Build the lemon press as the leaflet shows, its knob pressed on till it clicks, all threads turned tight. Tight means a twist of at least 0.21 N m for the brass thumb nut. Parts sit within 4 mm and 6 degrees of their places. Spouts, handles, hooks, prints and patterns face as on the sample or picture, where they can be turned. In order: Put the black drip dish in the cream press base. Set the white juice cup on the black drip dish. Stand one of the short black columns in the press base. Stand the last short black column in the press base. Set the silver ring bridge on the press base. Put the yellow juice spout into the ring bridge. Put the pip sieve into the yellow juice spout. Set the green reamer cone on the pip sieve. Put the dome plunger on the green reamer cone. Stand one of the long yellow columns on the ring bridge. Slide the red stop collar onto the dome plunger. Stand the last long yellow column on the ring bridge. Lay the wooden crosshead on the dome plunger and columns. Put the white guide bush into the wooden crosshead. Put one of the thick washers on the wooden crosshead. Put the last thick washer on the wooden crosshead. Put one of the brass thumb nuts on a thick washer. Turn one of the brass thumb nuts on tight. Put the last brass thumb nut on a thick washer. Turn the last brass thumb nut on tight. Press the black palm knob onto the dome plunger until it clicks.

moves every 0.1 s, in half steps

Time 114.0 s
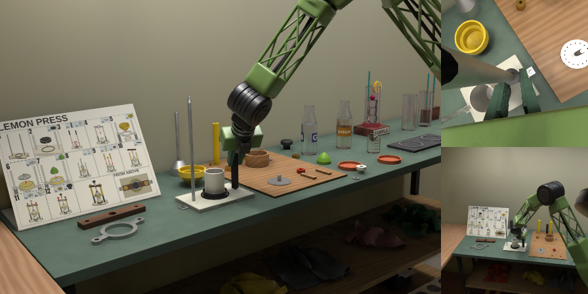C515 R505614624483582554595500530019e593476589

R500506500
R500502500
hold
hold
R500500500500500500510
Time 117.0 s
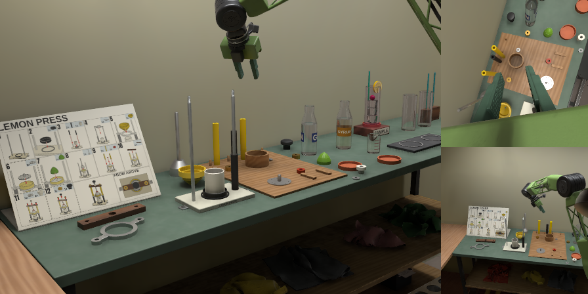C515 R520556671524584549590500455040e612464610

R471478600502532500500
R471486602500532500500
R469508602500532500500
R472528596502530500500
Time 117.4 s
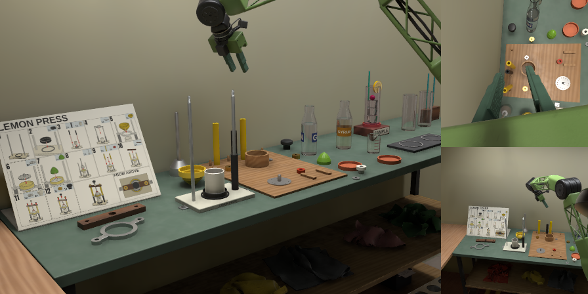C515 R515554690534584542578500438040e599476624

R475558581502526500500
R480580563500520500500
R485598543500512500500
R492606526502508500500
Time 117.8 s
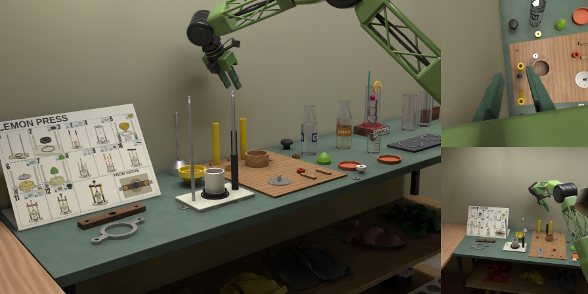C515 R510572704540584536567499426040e588489636

R497606510
R498598504
R500572500
R500544498
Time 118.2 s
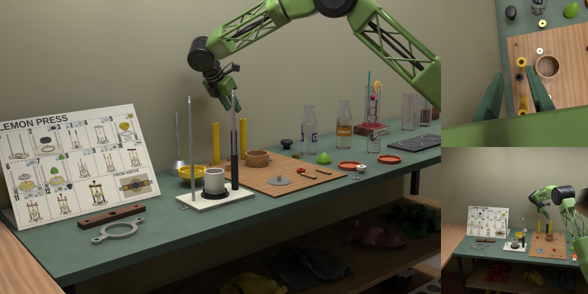C515 R510590705541584536566500425040e582495639

R500520498
hold
hold
hold
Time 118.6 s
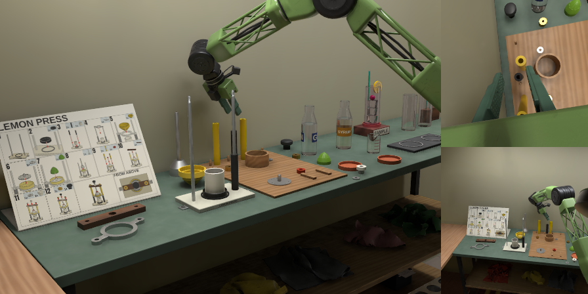C515 R510592705541584536566500425040e582495639

R500512500
R500528500
R500550500
R500564500
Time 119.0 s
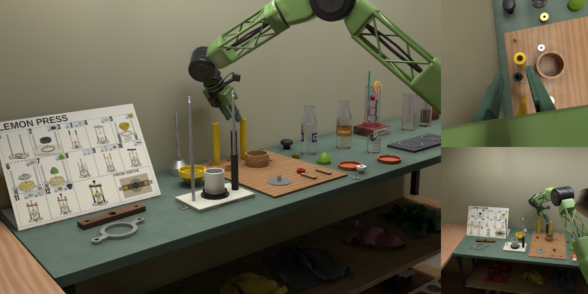C515 R510600705541584536566500425040e580497640

R500566500
R500560500
R500542500
R500526500
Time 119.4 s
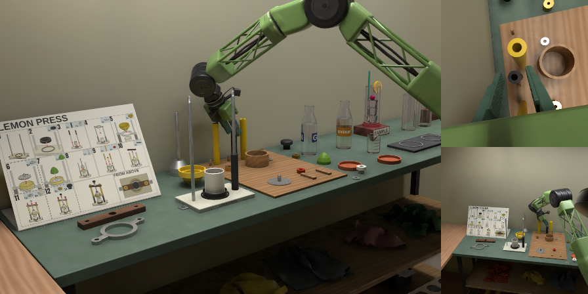C515 R510611705541584536566500425040e577502641

hold
R500502500
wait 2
R500500500500500500473
hold
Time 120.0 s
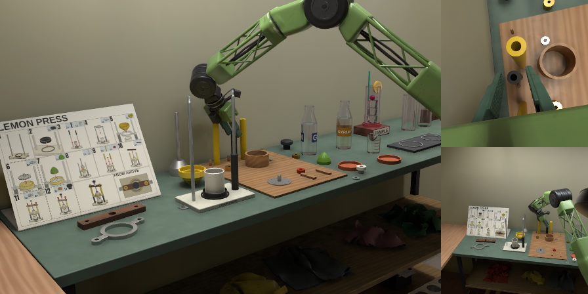C515 R510611705541584536566500425040e577502641

hold
hold
hold
hold
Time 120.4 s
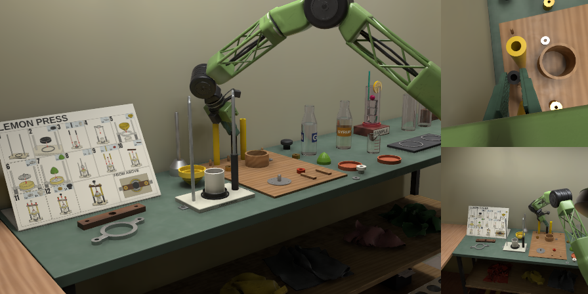C515 R510611705541584536566500425020e577502641

hold
R500500500500500500490
R500492500
R500476500
R500458500
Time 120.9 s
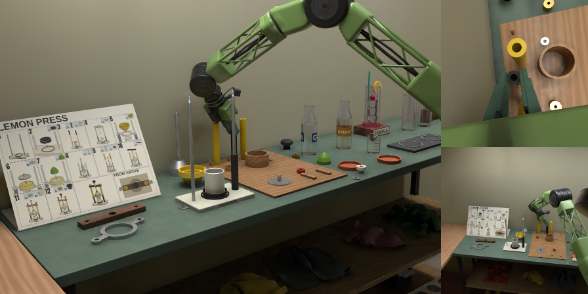C515 R510609705541584536566500425020e577501641

R500442500
R500434500
R500428500
R496422494
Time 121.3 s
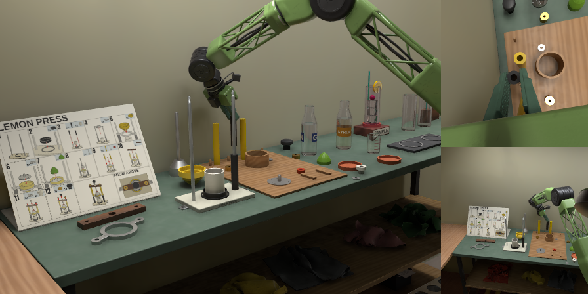C515 R510596705541584536566500425020e581496640

R493410482500498500500
R486402467500496500500
R481400455500496500500
R474408442
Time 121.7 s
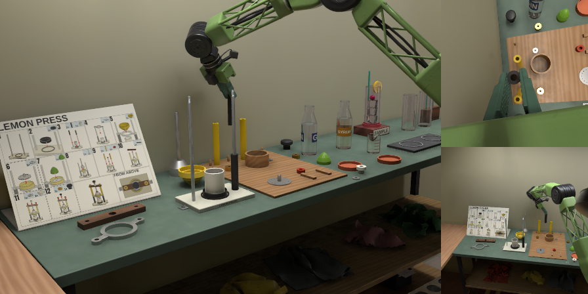C515 R507576699539584537568500427020e585490634

R470412434500496498500
R471414430
R469420426500496500500
R467424424500496500500
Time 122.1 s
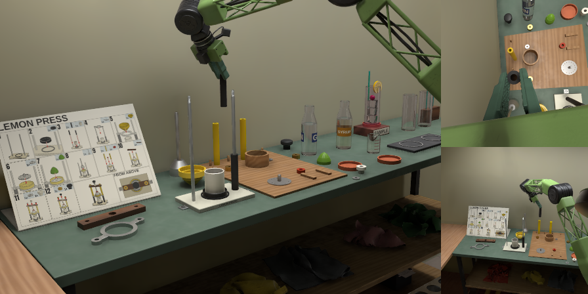C515 R501557684539584538570500428020e585487625

R465424422
R465426422500498500500
R465426422500496500500
R467426422
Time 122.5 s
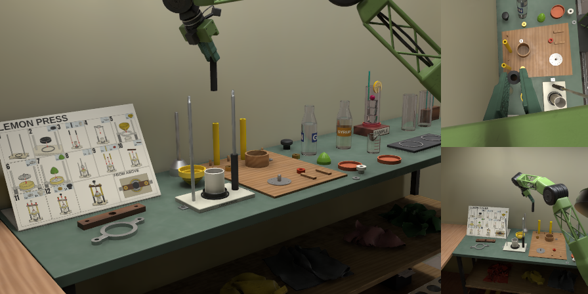C515 R493541667537584539572500430020e582487616

R469432426500496498500
R474444440
R481460459
R489478479500500500500
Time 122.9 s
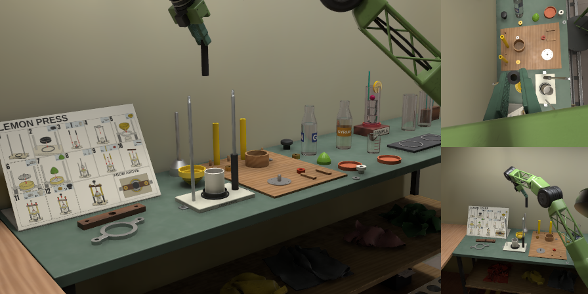C515 R488529654537584540573500432020e577491609

R497494492
hold
hold
hold
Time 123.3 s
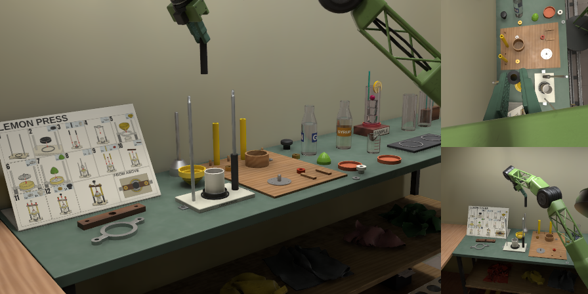C515 R487528653537584540573500432020e577491609

B500500505
B500500519
B500500537
B500500552
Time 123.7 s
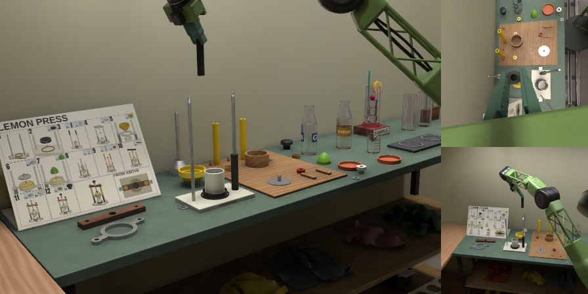C515 R484528641535584541577500436020e576491601

B500500558
B500500554
B500500541
B500500523
